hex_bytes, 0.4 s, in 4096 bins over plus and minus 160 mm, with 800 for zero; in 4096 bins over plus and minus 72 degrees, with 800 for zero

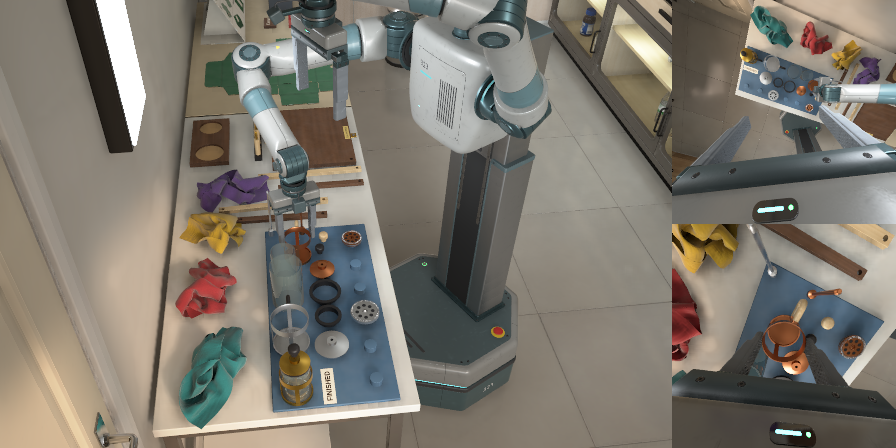R -121 1289 1386, 0 100 0, 92 0 38, 77. L -38 730 1196, 0 100 0, -56 0 83, 128. Base. Camera 1377, -1 67 74, 100 1 0

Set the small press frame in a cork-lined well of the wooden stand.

8287F75A37FF80081D764804801802800800800000800800800
